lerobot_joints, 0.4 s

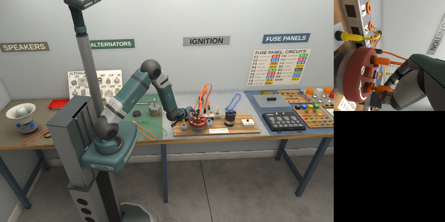R joints -51 46 117 -54 -58, 458 468 994, 80 18 -58, -8 98 19, 2, tips 16 35 123, 16 59 125, 7 45 63. Torso joints 745. Base. Camera 505 -732 1895, -17 80 -58, 98 20 -2
{"j1.pos": -51.5, "j2.pos": 46.5, "j3.pos": 117.5, "j4.pos": -53.8, "j5.pos": -57.5, "grip.pos": 2, "thumb_x.pos": 15.6, "thumb_y.pos": 34.7, "thumb_z.pos": 123.1, "index_x.pos": 16.0, "index_y.pos": 59.0, "index_z.pos": 124.7, "middle_x.pos": 6.8, "middle_y.pos": 45.0, "middle_z.pos": 62.9, "t1.pos": 745.0, "forward.pos": 0.0, "left.pos": 0.0, "turn_left.pos": 0.0}

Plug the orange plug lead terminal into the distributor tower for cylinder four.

{"j1.pos": -51.5, "j2.pos": 47.4, "j3.pos": 117.1, "j4.pos": -54.4, "j5.pos": -57.5, "grip.pos": 0, "thumb_x.pos": 20.5, "thumb_y.pos": 62.9, "thumb_z.pos": 110.5, "index_x.pos": 21.7, "index_y.pos": 30.1, "index_z.pos": 110.1, "middle_x.pos": 6.8, "middle_y.pos": 45.1, "middle_z.pos": 63.0, "t1.pos": 745.2, "forward.pos": -0.1, "left.pos": 0.0, "turn_left.pos": 0.0}
